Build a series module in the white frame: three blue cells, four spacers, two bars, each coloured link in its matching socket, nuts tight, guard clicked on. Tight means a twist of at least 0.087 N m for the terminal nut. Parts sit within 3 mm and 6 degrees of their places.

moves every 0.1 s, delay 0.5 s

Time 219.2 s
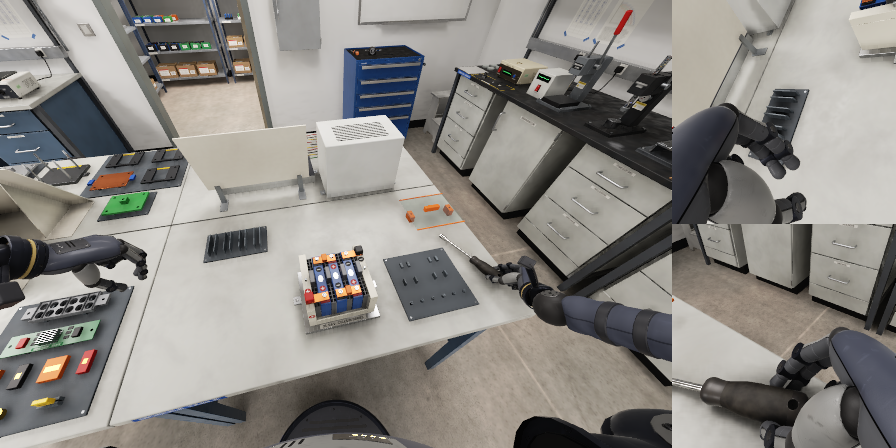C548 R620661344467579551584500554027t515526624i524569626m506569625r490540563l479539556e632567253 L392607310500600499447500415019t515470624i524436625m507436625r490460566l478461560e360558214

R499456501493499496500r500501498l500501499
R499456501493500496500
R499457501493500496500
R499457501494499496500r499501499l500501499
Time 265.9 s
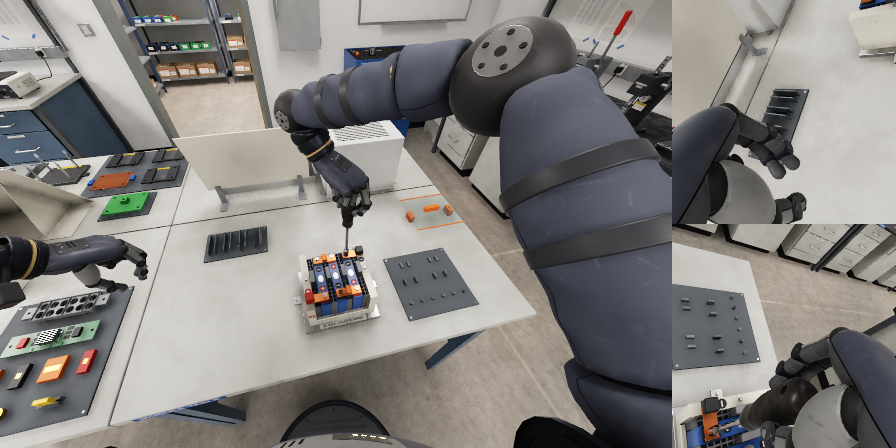C548 R504592348501600500589499454026t515526624i524567625m506568625r490542556l478542551e536518311 L392607310500600499447500415019t515470624i524436625m507436625r490460566l478461560e360558214

R500499500500499500500t501508498i499496499m500496498
R500500500500498500500t499500500i500501500m500501500r500499500e503502501
R500500499500497500500t500499500i500502500m500502500r500499500e505504503
R500500499500493500500t500498500i500503500m500503500e507504503
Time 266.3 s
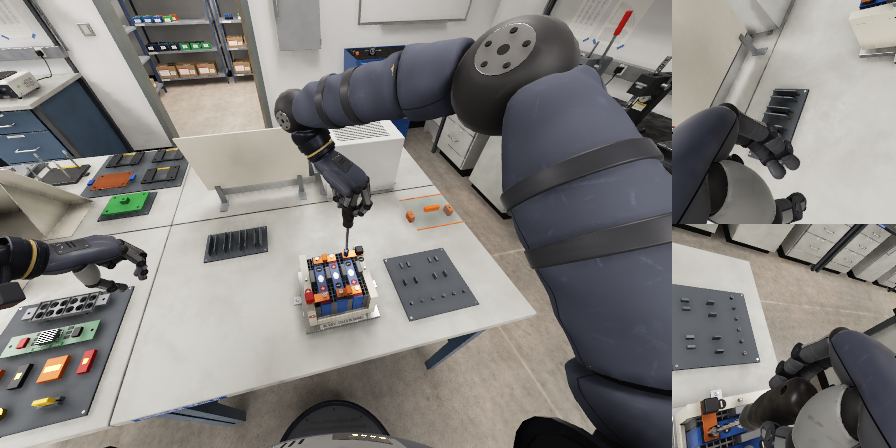C548 R504592348501600500589499454026t515526624i524567625m506568625r490542556l478542551e537518311 L392607310500600499447500415019t515470624i524436625m507436625r490460566l478461560e360558214

R501500500500475500500t500496500i500503500m500503500e515504504
R501500500500455500500t500493500i500507500m500507500r500499502l500498502
R501500500500446500500i500505500m500505500r500499506l500499503
R500499499500444500500l501498506e529486496
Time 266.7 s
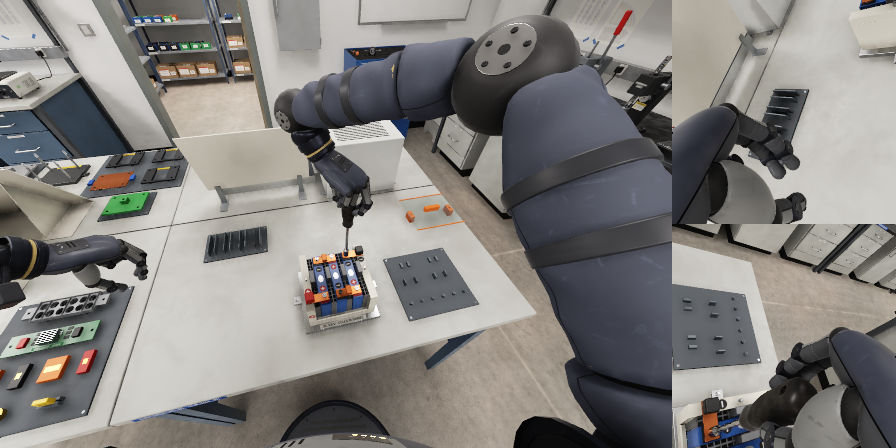C548 R504592348500600500590500455028t515525624i524568625m506568625r490542556l478542551e537518311 L392607310500600499447500415019t515470624i524436625m507436625r490460566l478461560e360558214

R500499499500444500500l500500504
R500500500500444500500i499501500r500500502l500500503e542496497
R501500500500444500500r500500502l500500502
R501500500500444500500
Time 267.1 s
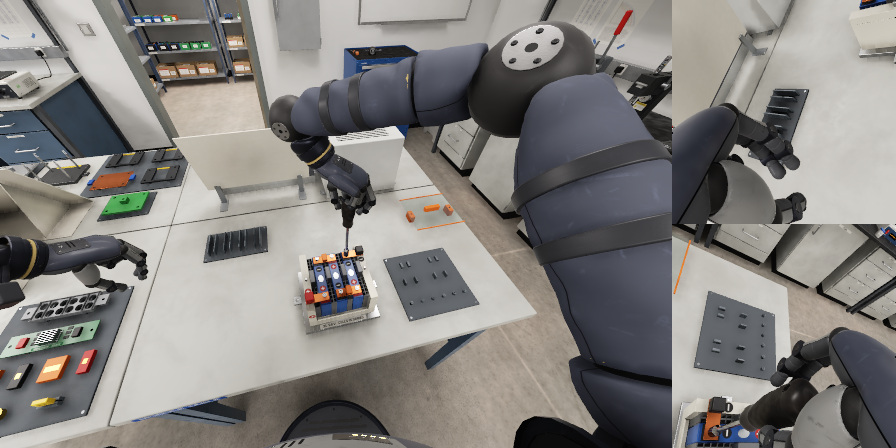C548 R504592348500600500600500492037t515521624i524573625m506573625r490541557l478542551e543518312 L392607310500600499447499415019t515470624i524436625m507436625r490460566l478461560e360558214

R501499500500444500500r500500502
R500500499500445500500r500500502l500500501
R501500500500448501500e547514487
R501501501499452501500r500500501
